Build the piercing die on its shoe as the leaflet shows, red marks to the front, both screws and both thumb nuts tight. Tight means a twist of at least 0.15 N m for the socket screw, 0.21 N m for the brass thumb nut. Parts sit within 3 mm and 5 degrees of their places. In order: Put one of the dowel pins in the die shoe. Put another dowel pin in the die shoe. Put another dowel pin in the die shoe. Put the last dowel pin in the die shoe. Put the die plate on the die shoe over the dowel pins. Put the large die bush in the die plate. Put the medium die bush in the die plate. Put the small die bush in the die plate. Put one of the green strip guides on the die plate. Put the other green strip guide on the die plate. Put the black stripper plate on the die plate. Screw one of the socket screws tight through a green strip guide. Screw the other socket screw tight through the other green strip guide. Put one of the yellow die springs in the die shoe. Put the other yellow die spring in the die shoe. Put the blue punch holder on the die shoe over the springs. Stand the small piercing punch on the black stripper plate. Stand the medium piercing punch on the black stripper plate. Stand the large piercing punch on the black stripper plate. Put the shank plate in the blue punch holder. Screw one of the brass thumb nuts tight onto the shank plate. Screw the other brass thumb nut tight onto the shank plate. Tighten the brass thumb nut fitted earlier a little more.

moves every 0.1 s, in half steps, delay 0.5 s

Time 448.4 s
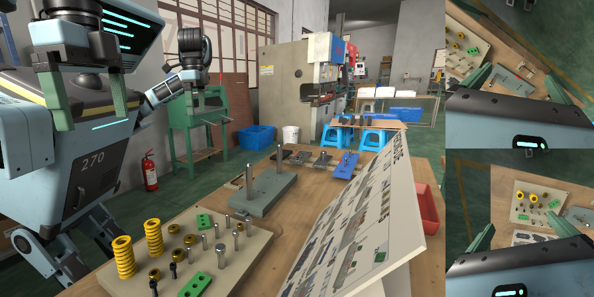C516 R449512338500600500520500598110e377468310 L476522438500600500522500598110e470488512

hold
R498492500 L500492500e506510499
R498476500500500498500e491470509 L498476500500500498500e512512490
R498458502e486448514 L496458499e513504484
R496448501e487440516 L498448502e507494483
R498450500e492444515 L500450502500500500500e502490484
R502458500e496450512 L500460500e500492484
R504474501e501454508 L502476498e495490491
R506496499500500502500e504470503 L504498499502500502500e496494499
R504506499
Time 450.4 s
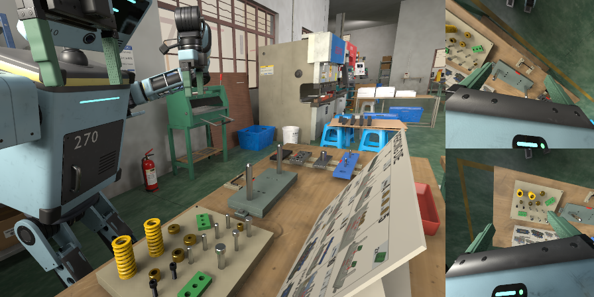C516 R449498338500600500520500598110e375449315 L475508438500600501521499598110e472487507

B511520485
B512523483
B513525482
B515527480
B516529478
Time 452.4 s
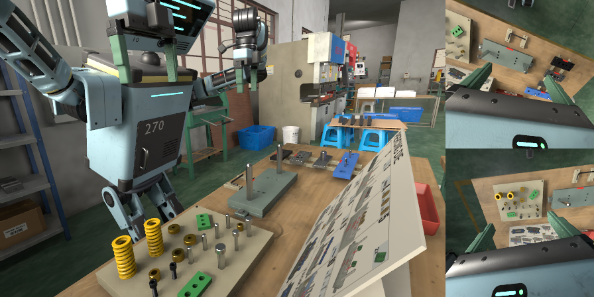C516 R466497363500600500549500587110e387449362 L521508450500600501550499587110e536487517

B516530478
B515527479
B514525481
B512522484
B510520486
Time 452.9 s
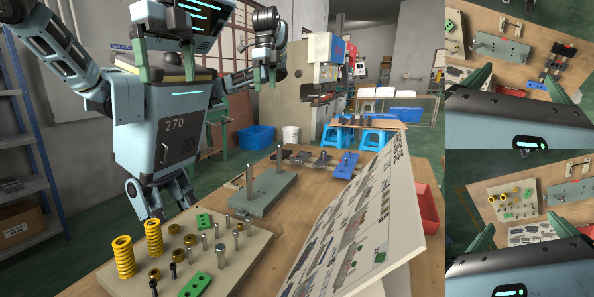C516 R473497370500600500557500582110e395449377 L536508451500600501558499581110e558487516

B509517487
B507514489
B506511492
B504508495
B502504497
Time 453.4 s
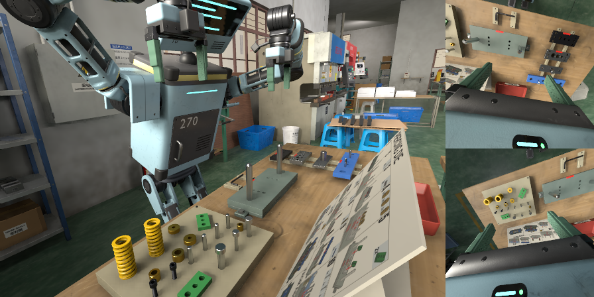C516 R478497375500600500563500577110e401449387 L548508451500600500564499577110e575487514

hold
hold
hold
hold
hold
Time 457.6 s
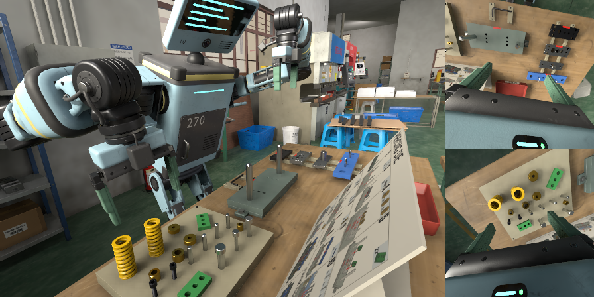C516 R462552343508599510571487569110e391515372 L552508451500600500567499575110e583487512

R518498503493494503500e519498495
R512498502496496501500e510496498
hold
hold
hold
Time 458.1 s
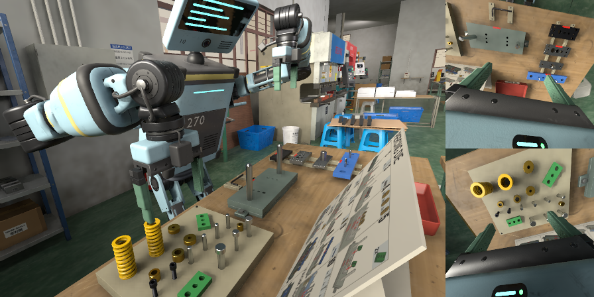C516 R474554344501600503562497579110e402515368 L552508451500600500567499575110e583487512

hold
R500502500500500500460 L502502502500502500462
R502518500500500500460 L508512511500512500500e507498519
R502536500500500500460 L519524525500524500500e514498541
R500552500500500500460 L532540543500538500500e522498570
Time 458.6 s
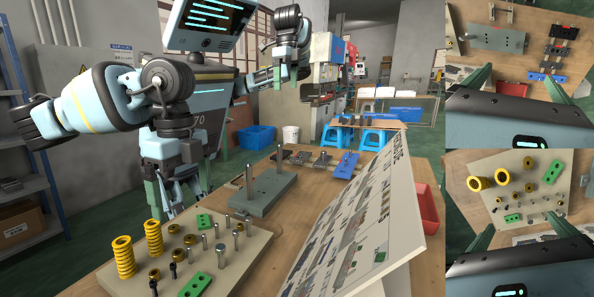C516 R477553345500600500559500581110e405514367 L552508451500600500567499575110e583487513

R500560500500500500460 L540552556500550500500e523498588
R502554502500500500460 L545560563500556500500e519502592
R502534500500500500473 L545560563500558500500e513502593
R500520500 L545560563500560500500e511520589
R500512500 L547562564500560500500e510540582
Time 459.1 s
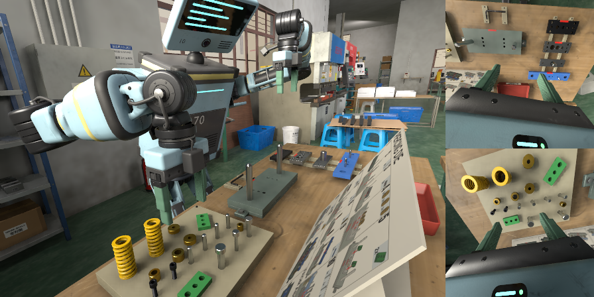C516 R477559345500600500559500581072e404515368 L555512454501600500576499565072e584487517

L547564564502560500500e507548578
R500500500 L545564563502558500500e501546577
L542566561500556500500e495544576
L540572556500552500500e490538567
L537578550500546500500
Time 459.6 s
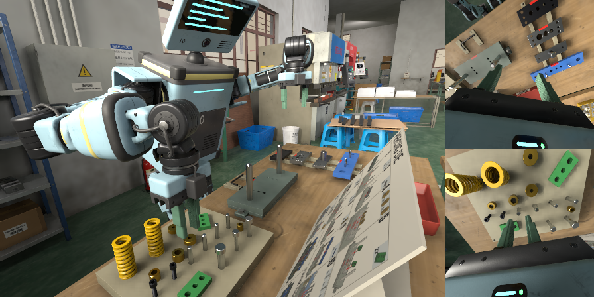C516 R477570345500600500559500581024e404518368 L567529472501600500599500516072e589489542

L532582543500542500500
L525584534500534500500
L519584525500524498500
L512584518500516498500
L507580509500510500500
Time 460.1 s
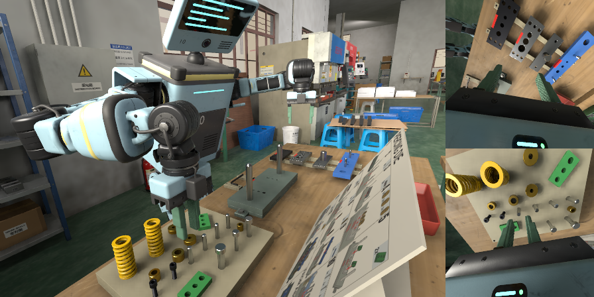C516 R477570345500600500559500581024e404519368 L579548488500600500593500464072e589501563

L505562505
L502542500
L500522500
L500510500
L500504500
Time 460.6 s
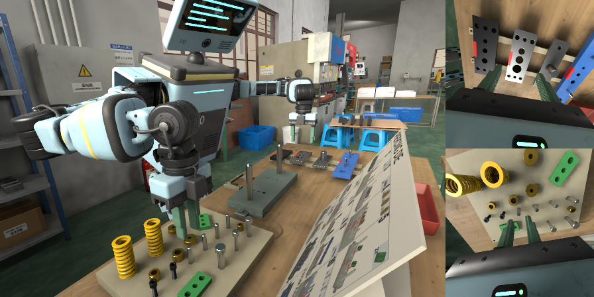C516 R477570345500600500559500581024e404519368 L585571496500600500581500442072e586510573

hold
hold
hold
hold
hold
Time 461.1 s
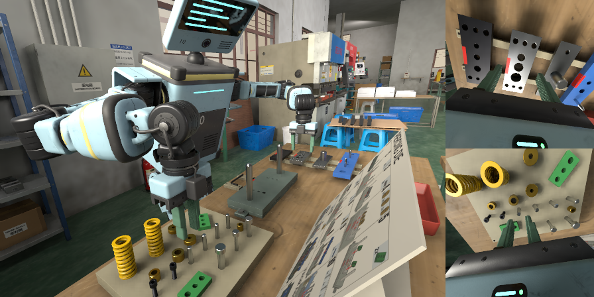C516 R477570345500600500559500581024e404519368 L585579496500600500581500441072e586514573

hold
R498514500
R498528500
R496534499
R498534498
R498530498
R500524500
R500514500
R500506500
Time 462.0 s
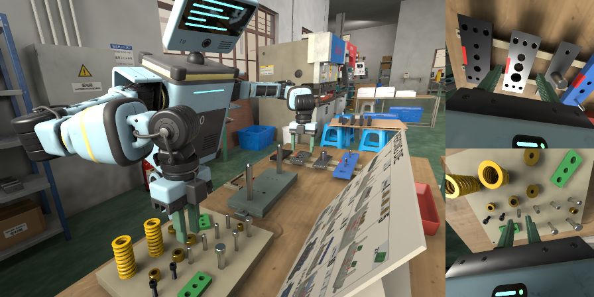C516 R476573345500600500559500581024e403520368 L585579496500600500581500441072e586514573

R500502500
R500502500500500500476
hold
hold
hold
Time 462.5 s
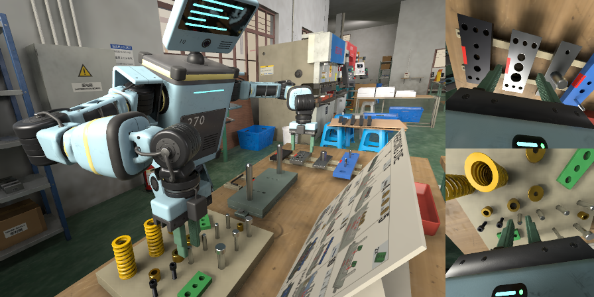C516 R476580345500600500559500581024e403522369 L585579496500600500581500441072e586514573

hold
hold
R500480500
R500458502
R502438502
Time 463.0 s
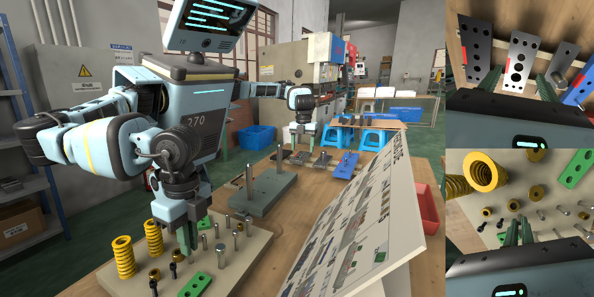C516 R476580345500600500559500581008e403522369 L585579496500600500581500441072e586514573

R503426507
R512414518
R522410532e522474491
R532418545e532476491
R542430559e542482490
R551444568e552484490
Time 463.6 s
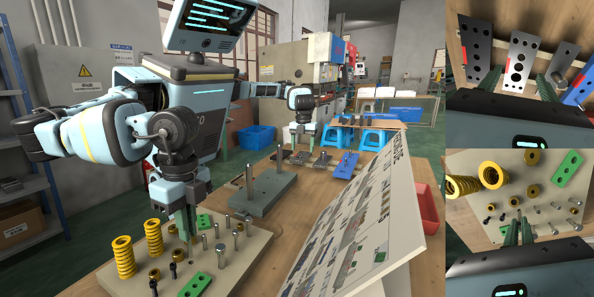C516 R476570345500600500559500581008e403520368 L585579496500600500581500441072e586514573

R554460575500500502500e556476490
R557468579e558464492
R559474581e557458496
R559484581e561464499
R561490582e568478502
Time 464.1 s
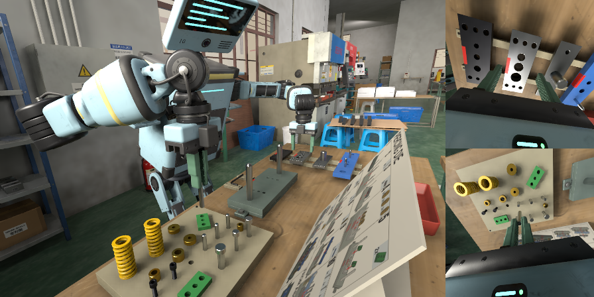C516 R485548357500600500559500580008e410514366 L585579496500600500581500441072e586514573

R560496584e576478507
R563496582e575472511
R561502582e579480516
R560506584
R561506582
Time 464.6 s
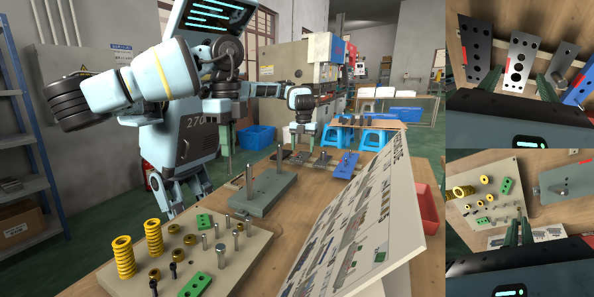C516 R501541379499600500559501580008e426505365 L585579496500600500581500441072e586514573

R561512582
R561518582
R559524579e579502540
R557534577e573508541
R556544573e570516545
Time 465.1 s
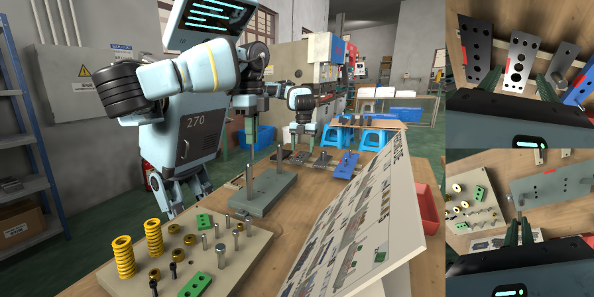C516 R518541402499600500559500580008e448500368 L585579496500600500581500441072e586514573

R547556564
R539564552
R527576536
R517578521
R509564509
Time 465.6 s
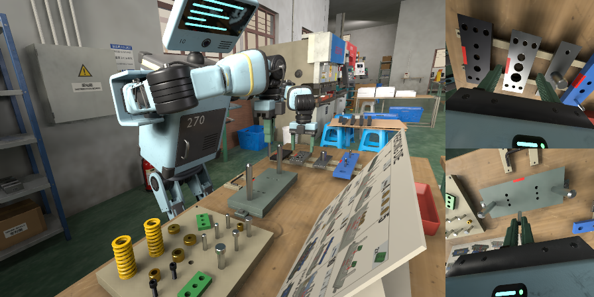C516 R534548425499600500559500580008e471501379 L585579496500600500581500441072e586514573

R501542504
R500524500
R500510498
R500504500
hold
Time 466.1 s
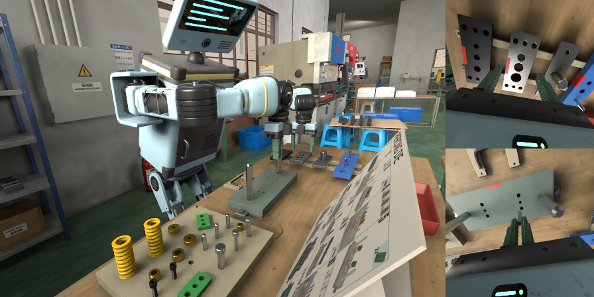C516 R542568436499600501559500581008e482511387 L585579496500600500581500441072e586514573

hold
hold
hold
hold
R504502503
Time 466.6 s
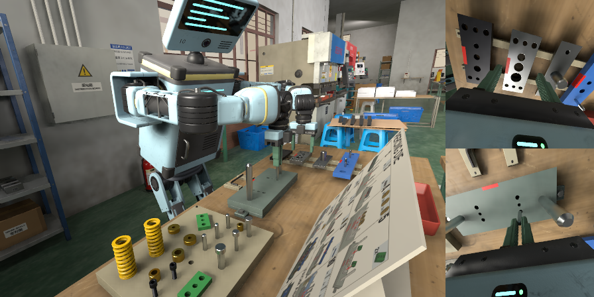C516 R543572436500600501559500581008e482515388 L585579496500600500581500441072e586514573

R504506503498500502500
R502510502
R500510500500500500500
R500510500
R500510500
R500512500
R500510500e500498500
R500510500
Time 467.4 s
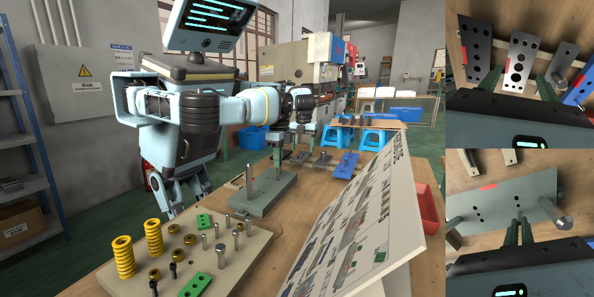C516 R543574436499600500559501581008e483515389 L585579496500600500581500441072e586514573

R500510500
R500512500
R500508500
hold
hold
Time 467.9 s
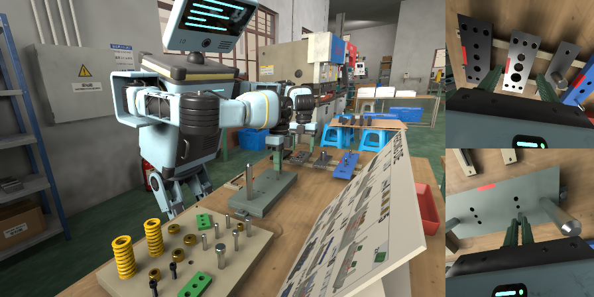C516 R543577436499600500559501581008e483516389 L585579496500600500581500441072e586514573

R500500500
hold
hold
hold
R500500500500500500515
R500500500500500500511
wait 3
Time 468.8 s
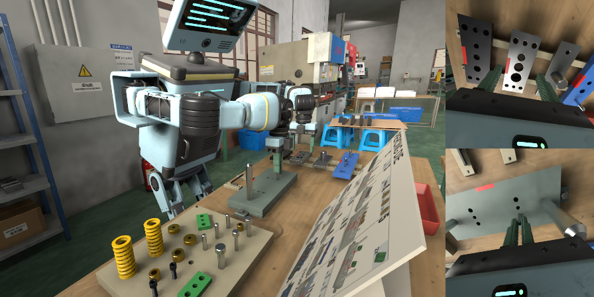C516 R543578436499600500559501581008e483517389 L585579496500600500581500441072e586514573

hold
hold
hold
R498480500
R496458497
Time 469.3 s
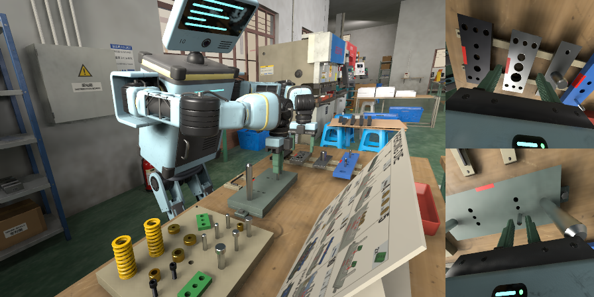C516 R543578436499600500559501581019e483517389 L585579496500600500581500441072e586514573

R488434484
R474420468500500500505
R461424448
R449442432e438464452
R443460423
R439472418
